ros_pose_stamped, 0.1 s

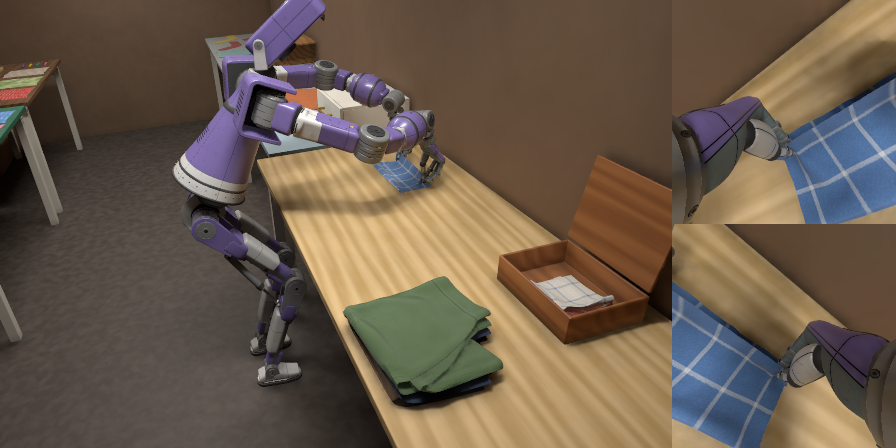R 607 -138 28, -38 -1 -93, 93 3 -38, 0, tips 14 43 123, 21 50 126, 5 49 127, -12 47 122. L 610 84 27, -37 0 -93, -93 0 37, 0, tips 15 -42 125, 22 -51 126, 8 -49 126, -13 -47 122. Base. Camera -161 -1705 820, 23 84 -49, 95 -29 -5
right_pose: {position: {x: 0.6069, y: -0.1379, z: 0.0282}, orientation: {x: -0.681, y: -0.706, z: 0.138, w: 0.133}}
right_gripper: {position: 0.0000}
right_thumb: {thumb_x: 0.0138, thumb_y: 0.0435, thumb_z: 0.1234}
right_index: {index_x: 0.0213, index_y: 0.0501, index_z: 0.1255}
right_middle: {middle_x: 0.0050, middle_y: 0.0486, middle_z: 0.1267}
right_ring: {ring_x: -0.0122, ring_y: 0.0473, ring_z: 0.1217}
left_pose: {position: {x: 0.6104, y: 0.0840, z: 0.0273}, orientation: {x: 0.696, y: -0.692, z: -0.133, w: 0.136}}
left_gripper: {position: 0.0000}
left_thumb: {thumb_x: 0.0152, thumb_y: -0.0416, thumb_z: 0.1251}
left_index: {index_x: 0.0222, index_y: -0.0506, index_z: 0.1258}
left_middle: {middle_x: 0.0080, middle_y: -0.0493, middle_z: 0.1258}
left_ring: {ring_x: -0.0129, ring_y: -0.0467, ring_z: 0.1217}
base: {forward: 0.0000, left: 0.0000, turn_left: 0.000}

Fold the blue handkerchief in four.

right_pose: {position: {x: 0.6077, y: -0.1388, z: 0.0255}, orientation: {x: -0.682, y: -0.707, z: 0.137, w: 0.131}}
right_thumb: {thumb_x: 0.0189, thumb_y: 0.0727, thumb_z: 0.1082}
right_index: {index_x: 0.0189, index_y: 0.0296, index_z: 0.1154}
right_middle: {middle_x: 0.0049, middle_y: 0.0375, middle_z: 0.1199}
right_ring: {ring_x: -0.0122, ring_y: 0.0475, ring_z: 0.1217}
left_pose: {position: {x: 0.6113, y: 0.0837, z: 0.0248}, orientation: {x: 0.696, y: -0.693, z: -0.132, w: 0.135}}
left_thumb: {thumb_x: 0.0194, thumb_y: -0.0765, thumb_z: 0.1074}
left_index: {index_x: 0.0189, index_y: -0.0300, index_z: 0.1158}
left_middle: {middle_x: 0.0046, middle_y: -0.0397, middle_z: 0.1202}
left_ring: {ring_x: -0.0129, ring_y: -0.0474, ring_z: 0.1217}
base: {forward: 0.0000, left: -0.0001, turn_left: 0.000}
